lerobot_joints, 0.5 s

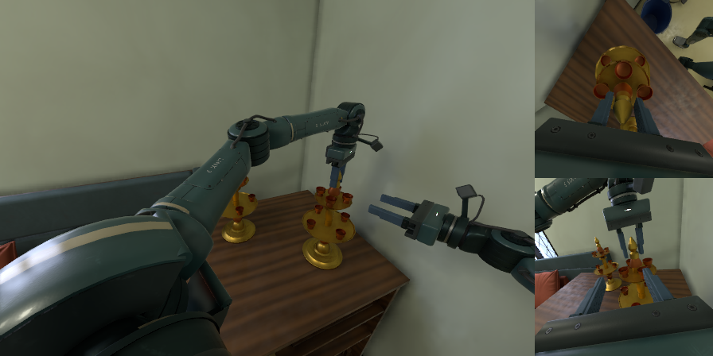R joints 73 9 -74 61 -31 40 -81, 564 160 343, 3 100 -7, 100 -3 0, 65. L joints 106 33 -100 51 -78 97 -64, 599 305 340, -1 -1 -100, -99 -13 1, 37. Torso joints 441. Base. Head 49 27. Camera 90 69 618, 59 67 -46, 75 -66 0
{"right_j1.pos": 72.8, "right_j2.pos": 9.4, "right_j3.pos": -74.0, "right_j4.pos": 61.1, "right_j5.pos": -31.0, "right_j6.pos": 40.1, "right_j7.pos": -80.7, "right_grip.pos": 59, "left_j1.pos": 105.7, "left_j2.pos": 32.7, "left_j3.pos": -100.0, "left_j4.pos": 51.2, "left_j5.pos": -78.3, "left_j6.pos": 97.4, "left_j7.pos": -64.5, "left_grip.pos": 34, "t1.pos": 441.4, "forward.pos": 0.0, "left.pos": 0.0, "turn_left.pos": 0.0, "pan.pos": 48.6, "tilt.pos": 27.4}

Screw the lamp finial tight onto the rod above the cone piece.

{"right_j1.pos": 72.8, "right_j2.pos": 9.4, "right_j3.pos": -74.0, "right_j4.pos": 61.1, "right_j5.pos": -31.0, "right_j6.pos": 40.1, "right_j7.pos": -80.7, "right_grip.pos": 59, "left_j1.pos": 107.4, "left_j2.pos": 32.5, "left_j3.pos": -103.9, "left_j4.pos": 51.4, "left_j5.pos": -75.4, "left_j6.pos": 96.0, "left_j7.pos": -0.7, "left_grip.pos": 34, "t1.pos": 441.9, "forward.pos": 0.0, "left.pos": 0.0, "turn_left.pos": 0.0, "pan.pos": 48.6, "tilt.pos": 27.4}
